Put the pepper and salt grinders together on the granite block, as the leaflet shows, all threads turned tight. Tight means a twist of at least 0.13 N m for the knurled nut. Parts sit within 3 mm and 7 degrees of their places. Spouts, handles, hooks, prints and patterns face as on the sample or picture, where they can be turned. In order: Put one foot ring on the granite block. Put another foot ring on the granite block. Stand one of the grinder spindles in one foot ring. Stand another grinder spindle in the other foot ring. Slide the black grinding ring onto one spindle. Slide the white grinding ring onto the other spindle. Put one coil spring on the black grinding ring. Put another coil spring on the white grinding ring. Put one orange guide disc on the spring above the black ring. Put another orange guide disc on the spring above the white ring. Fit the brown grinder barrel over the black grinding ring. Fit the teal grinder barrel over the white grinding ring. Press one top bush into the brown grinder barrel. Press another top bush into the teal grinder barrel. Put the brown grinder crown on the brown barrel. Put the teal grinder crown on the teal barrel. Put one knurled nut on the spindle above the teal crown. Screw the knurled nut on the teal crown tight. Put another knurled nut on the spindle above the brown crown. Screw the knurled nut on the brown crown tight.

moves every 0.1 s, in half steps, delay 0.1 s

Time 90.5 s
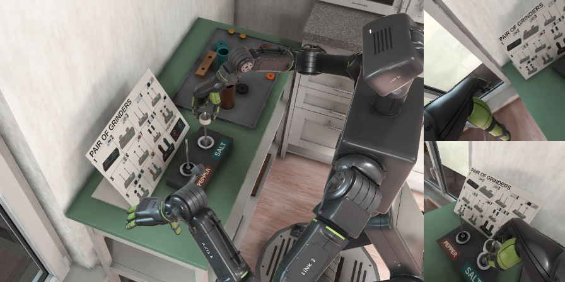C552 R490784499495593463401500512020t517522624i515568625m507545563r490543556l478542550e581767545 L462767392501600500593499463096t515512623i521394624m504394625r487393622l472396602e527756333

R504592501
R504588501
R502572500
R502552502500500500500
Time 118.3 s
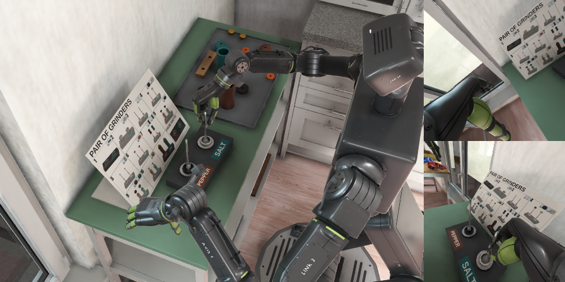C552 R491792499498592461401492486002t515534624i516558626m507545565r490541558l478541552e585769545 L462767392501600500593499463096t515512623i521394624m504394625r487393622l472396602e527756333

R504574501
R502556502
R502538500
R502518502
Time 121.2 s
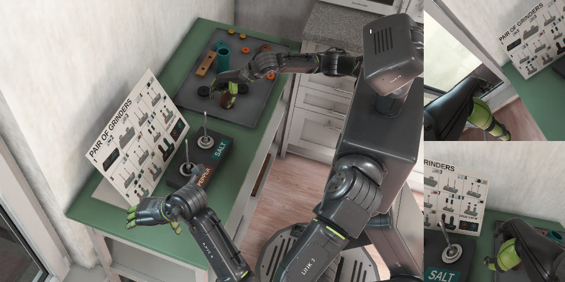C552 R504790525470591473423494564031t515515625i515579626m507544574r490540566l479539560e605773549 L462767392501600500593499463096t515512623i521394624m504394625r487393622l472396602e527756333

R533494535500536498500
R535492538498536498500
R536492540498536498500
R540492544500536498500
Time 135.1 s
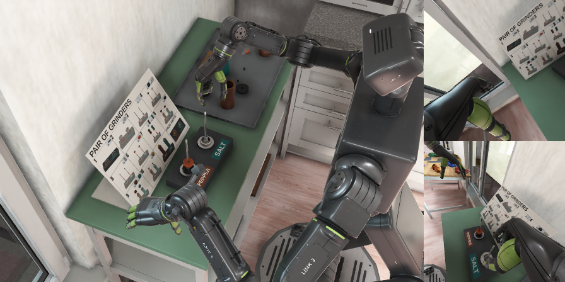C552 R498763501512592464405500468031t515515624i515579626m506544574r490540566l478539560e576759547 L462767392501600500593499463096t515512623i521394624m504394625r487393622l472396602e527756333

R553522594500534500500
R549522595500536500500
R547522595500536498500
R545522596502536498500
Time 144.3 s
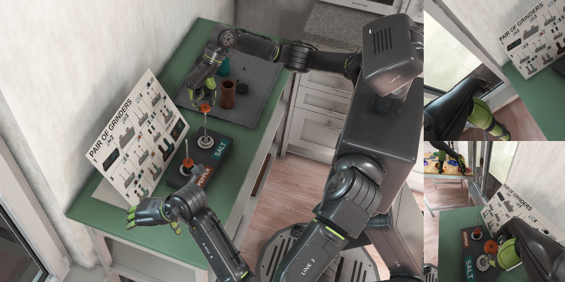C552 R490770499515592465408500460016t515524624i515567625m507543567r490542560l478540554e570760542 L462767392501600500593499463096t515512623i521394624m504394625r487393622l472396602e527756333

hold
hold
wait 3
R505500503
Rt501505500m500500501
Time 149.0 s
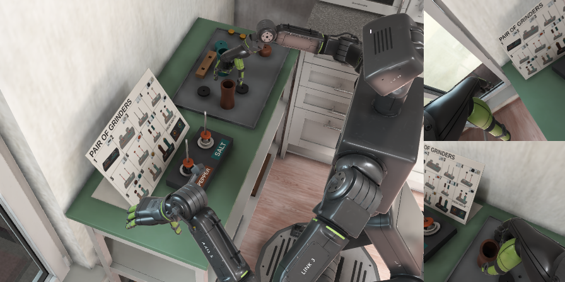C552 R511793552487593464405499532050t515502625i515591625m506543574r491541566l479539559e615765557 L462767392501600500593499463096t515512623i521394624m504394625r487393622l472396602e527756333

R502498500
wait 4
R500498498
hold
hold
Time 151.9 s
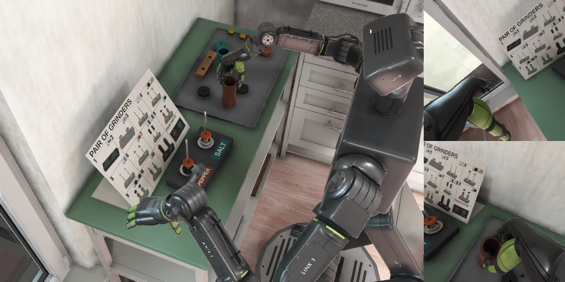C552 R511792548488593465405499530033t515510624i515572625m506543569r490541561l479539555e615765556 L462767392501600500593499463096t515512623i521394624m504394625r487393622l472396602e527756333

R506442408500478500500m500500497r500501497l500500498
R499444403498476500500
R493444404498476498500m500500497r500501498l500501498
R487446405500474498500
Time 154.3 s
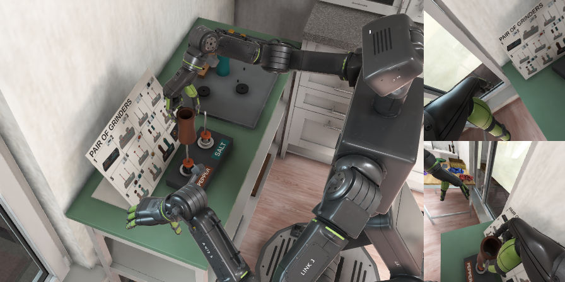C552 R476749469515593466408500460034t515510624i515572625m506544563r490542556l478541551e549745524 L462767392501600500593499463096t515512623i521394624m504394625r487393622l472396602e527756333

hold
hold
R505498503
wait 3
R500514500
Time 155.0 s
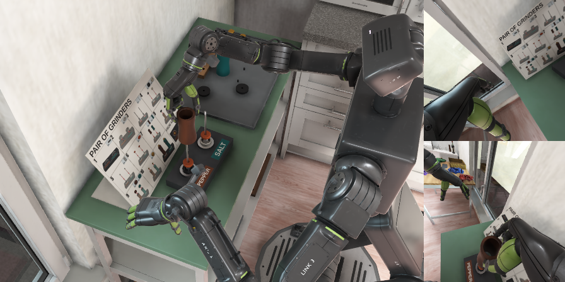C552 R476749470515593466408500460034t515510624i515572625m506544563r490542556l478541551e549745525 L462767392501600500593499463096t515512623i521394624m504394625r487393622l472396602e527756333

R498536500500500502500
R500562500
R502580502
R504588501
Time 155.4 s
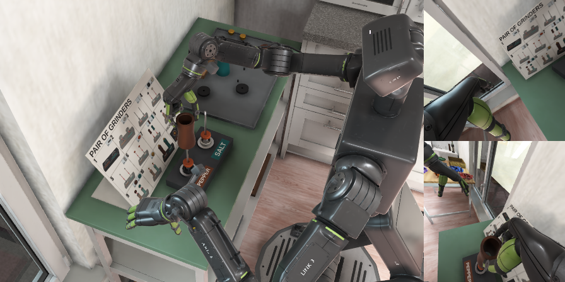C552 R475757469514593466408500460034t515510624i515572625m506544563r490542556l478541551e550749525 L462767392501600500593499463096t515512623i521394624m504394625r487393622l472396602e527756333

R504590501
R504588501
R502582502
R502564502
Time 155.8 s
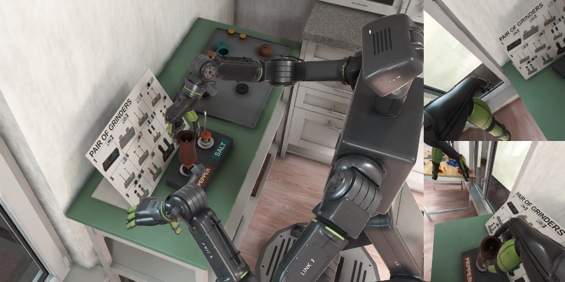C552 R475777470515593466408500460034t515510624i515572625m506544563r490542556l478541551e556760524 L462767392501600500593499463096t515512623i521394624m504394625r487393622l472396602e527756333

R502546502
R502530502
R502520500
R502510500
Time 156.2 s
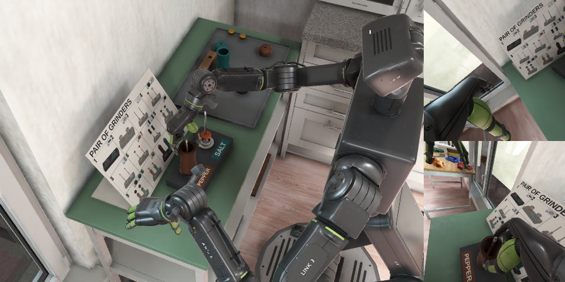C552 R475789470514593466408500460034t515510624i515572625m506544563r490542556l478541551e558766523 L462767392501600500593499463096t515512623i521394624m504394625r487393622l472396602e527756333

hold
hold
R502496502t501514499i501487498
Rt500505500i500496500
R502496502t500499500i500501500
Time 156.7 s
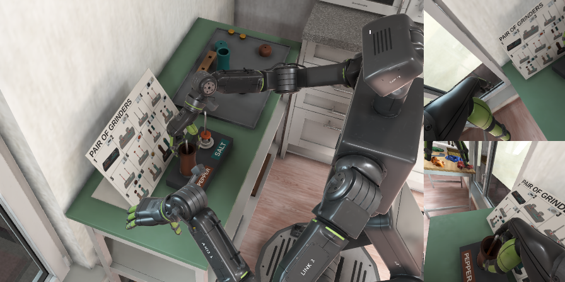C552 R475790470515593466408500460034t515510624i515573625m506544563r490542556l478541551e559766523 L462767392501600500593499463096t515512623i521394624m504394625r487393622l472396602e527756333

Rt500497500i500503500
Rt500495500i500504500
R502494502t500488500i500517500m500499505r500500503l500500503
R502478502t500493500i500515500m500500506r500499503l500499503
R505456503t500499500m500500506r500498507l500498506
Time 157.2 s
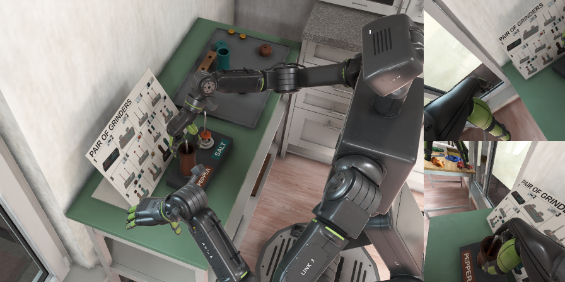C552 R475790470514593466408500460045t515503625i515581626m506544564r490542557l478541552e558766523 L462767392501600500593499463096t515512623i521394624m504394625r487393622l472396602e527756333

R507434515500504500500t500504500m500500506r500500504e491468518
R511418530500510500500m500499505r500500504l500500503
R518420556500516500500l501500502
R526432579500522500500r500499503
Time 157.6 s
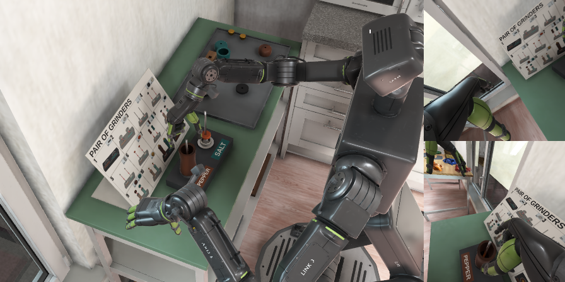C552 R476777473513593465407499464050t515502625i515591625m506543573r490541563l478539558e557760527 L462767392501600500593499463096t515512623i521394624m504394625r487393622l472396602e527756333

R529452596500526500500
R530470602500528500500l500500501
R531488606500528498500
R531498606500528498500
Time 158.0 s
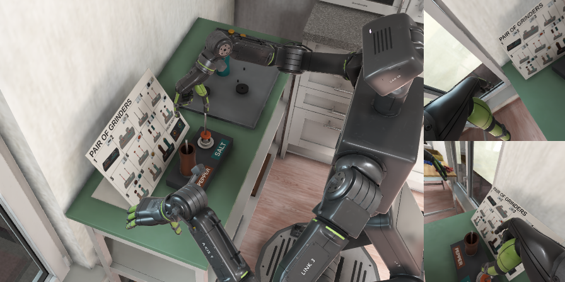C552 R481766492506593464402499482050t515502625i515591625m506543574r491540566l479539559e565758539 L462767392501600500593499463096t515512623i521394624m504394625r487393622l472396602e527756333

R531508606500528500500
R529516607500528500500
R529520607500528500500
R531522606500528500500
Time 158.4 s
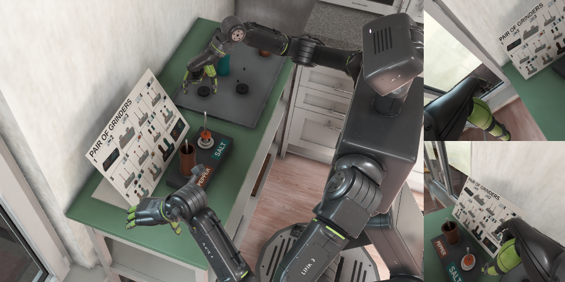C552 R487768516498593463400500504050t515502625i515591625m506543574r490540566l479539560e578759548 L462767392501600500593499463096t515512623i521394624m504394625r487393622l472396602e527756333

R531526604500528500500
R528526603500528500500
R528526603500528500500
R531528604500528500500
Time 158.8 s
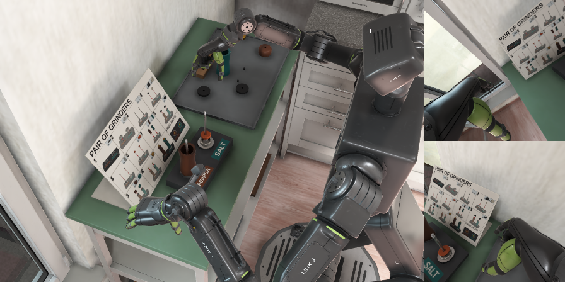C552 R493773539490593464403500525050t515502625i515591625m506543574r490540566l479539560e592760554 L462767392501600500593499463096t515512623i521394624m504394625r487393622l472396602e527756333

R531528604502528500500
R530526602502530500500
R530526600500530502500
R530526600500528502500
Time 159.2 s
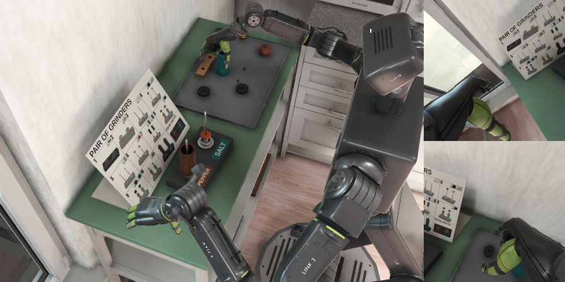C552 R499780563483593467411500546050t515502625i515591625m506543574r490540566l479539560e601760558 L462767392501600500593499463096t515512623i521394624m504394625r487393622l472396602e527756333

R530526602500526500500e522490510
R530526598500522500500
R526526587502516500500
R523526571502510500500
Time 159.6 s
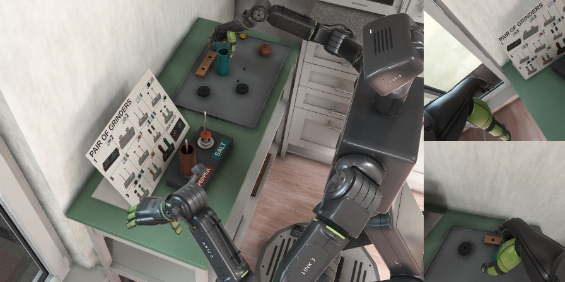C552 R505786585476592470422499562050t515502625i515591625m506543574r490540566l479539560e607758559 L462767392501600500593499463096t515512623i521394624m504394625r487393622l472396602e527756333

R514524544
R508520521
R503512508
R503506504
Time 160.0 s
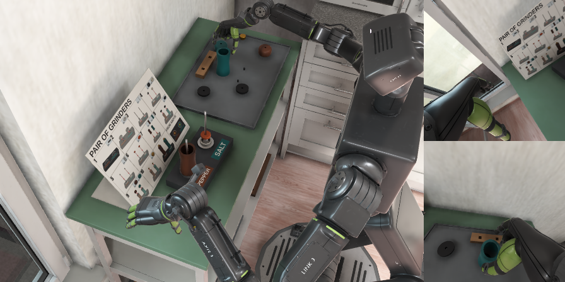C552 R508792596475593472424499565050t515502625i515591625m506543574r490540566l479539560e606759559 L462767393501600500593499463096t515512623i521394624m504394625r487393622l472396602e527756333

R502502500
hold
hold
hold
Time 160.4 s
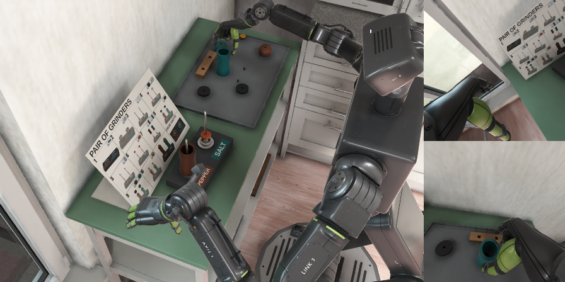C552 R509793597475593472424499565050t515502625i515591625m506543574r490540566l479539560e606759559 L462767392501600500593499463096t515512623i521394624m504394625r487393622l472396602e527756333

hold
hold
R500498498
R499498496
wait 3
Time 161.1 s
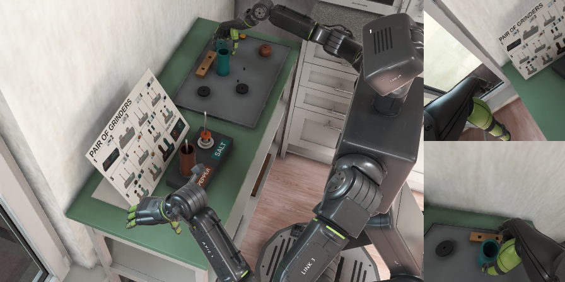C552 R508793596475593472424499565050t515502625i515591625m506543574r490540566l479539560e606759559 L462767392501600500593499463096t515512623i521394624m504394625r487393622l472396602e527756333

R502510500t500504500i500495500
R502522500500502500500
R502526498t500504500i500495500
R502522498t500504500i500495500
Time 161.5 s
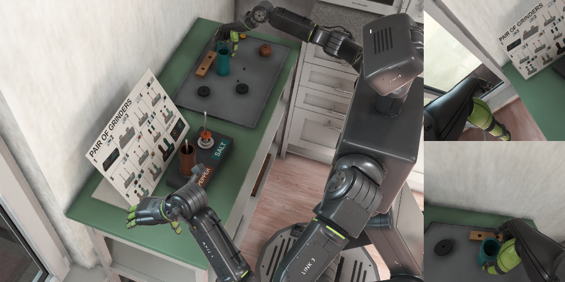C552 R508797596475593472425499566044t515506625i515587625m506543574r490540566l479539560e606760558 L462767392501600500593499463096t515512623i521394624m504394625r487393622l472396602e527756333

R502512500i500495500
Rt500503500i500495500
Rt500503500i500495500
Rt500503500i500495500
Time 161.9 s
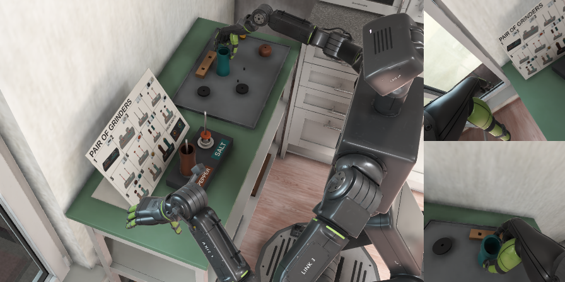C552 R508799597475593472425499566037t515510625i515581625m506543574r490540566l479539560e606761558 L462767392501600500593499463096t515512623i521394624m504394625r487393622l472396602e527756333

Rt500503500i500495500
Rt500504500i500495500
Rt501503500i501497500
Rt501509499i501491498m500500498r500500498l500500498
Rt501516498i501484497m500500497r500500497
Rt501517498i502483497m500500497l501500497
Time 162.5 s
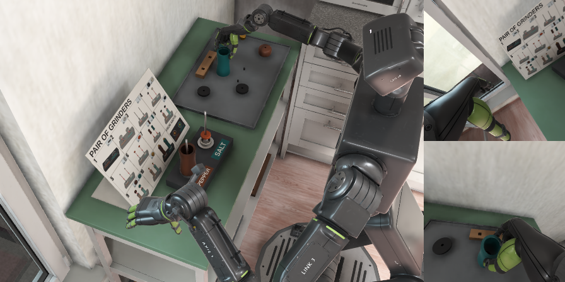C552 R508799597475593472425499566032t515512624i515576625m506543573r491540565l479539559e606761558 L462767392501600500593499463096t515512623i521394624m504394625r487393622l472396602e527756333

R502494498t501519498i502482497m500500497r500500497
R501480496m500500497r500500497l501501497
R500462490500498500500t501519497m500500497
R494448468500494500500m500500497r499500497l500500498
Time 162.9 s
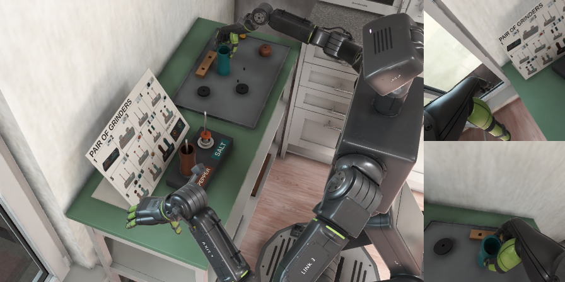C552 R508797596475593472425499566031t515513625i515575625m506543568r491540561l479540555e606761558 L462767393501600500593499463096t515512623i521394624m504394625r487393622l472396602e527756333

R490440445500490500500m500500497l500500498
R487440425500484500500m500500497r500501497l500500498
R485444413500478500500
R484448409498474500500m500501498l500501498
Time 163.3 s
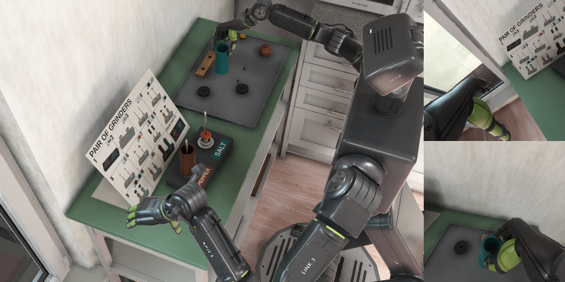C552 R506785583478593470419499558031t515513624i515576625m507543565r490540558l479540553e607758559 L462767392501600500593499463096t515512623i521394624m504394625r487393622l472396602e527756333

R484450407498474500500
R484450407500474500500m500501499r499501499
R484450407500472500500
R484450409498472500500
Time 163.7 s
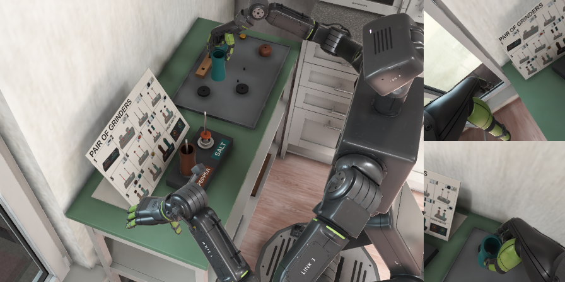C552 R502774563484593467409499541032t515513624i515576625m506544563r490541557l478541551e603758559 L462767392501600500593499463096t515512623i521394624m504394625r487393622l472396602e527756333

R484450409498472500500r500502499l500501500
R484450407500474500500
R484450407500474500500
R484450407498472500500
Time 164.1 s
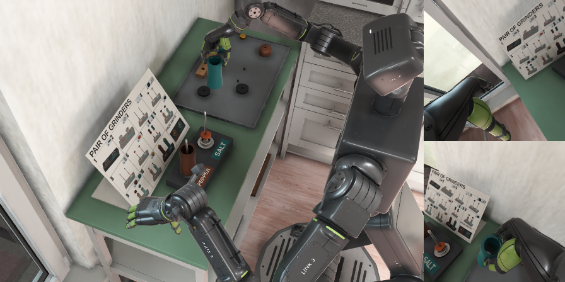C552 R498763542491593464402499522032t515513624i515576625m506545563r490543556l478542551e594756558 L462767392501600500593499463096t515512623i521394624m504394625r487393622l472396602e527756333

R486450409498472500500
R486450411500474500500e442478482
R486452411500476500500e442474480
R487454417498478500500
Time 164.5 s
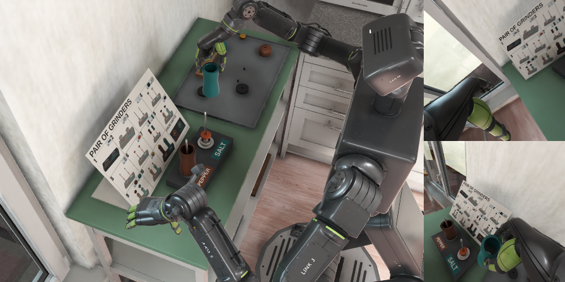C552 R494753522499593463400500501032t515513624i515576625m506545563r490543556l478542551e582753554 L462767392501600500593499463096t515512623i521394624m504394625r487393622l472396602e527756333

R489460425498480500500
R490470433500484500500
R492480441500490500500
R493492450498494500500
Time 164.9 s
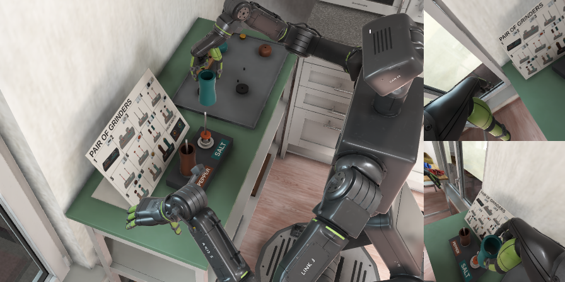C552 R492746506505593463401500488032t515513624i515576625m506545563r490543556l478542551e571748549 L462767392501600500593499463096t515512623i521394624m504394625r487393622l472396602e527756333

R497502462
R500510480
R501514494500500502500
R502510500
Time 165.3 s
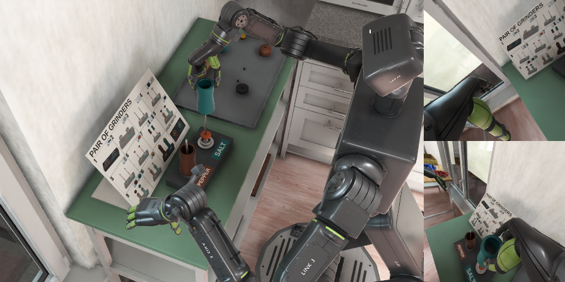C552 R490747498505593462401500486032t515513624i515576625m506545563r490543556l478542551e567749545 L462767392501600500593499463096t515512623i521394624m504394625r487393622l472396602e527756333

R504504501
R504500501
hold
hold
hold
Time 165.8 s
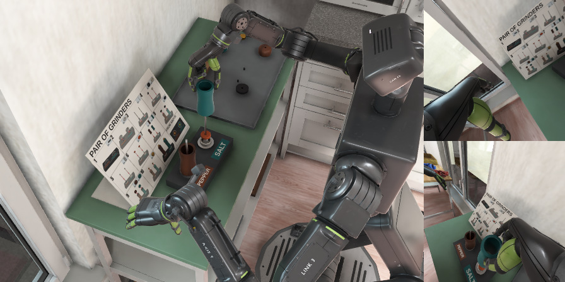C552 R490748498505593463401499486032t515513624i515576625m506545563r490543556l478542551e568750545 L462767392501600500593499463096t515512623i521394624m504394625r487393622l472396602e527756333

hold
R505498503
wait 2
R502498502
hold
R502500502
R502516502
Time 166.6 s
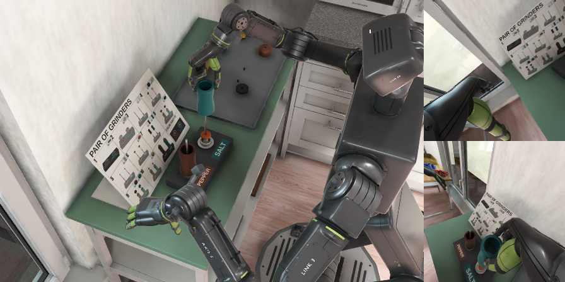C552 R490748499505593463401499486032t515513624i515576625m506545563r490543556l478542551e568750546 L462767392501600500593499463096t515512623i521394624m504394625r487393622l472396602e527756333

R502536502
R502560502
R502580502
R504590501
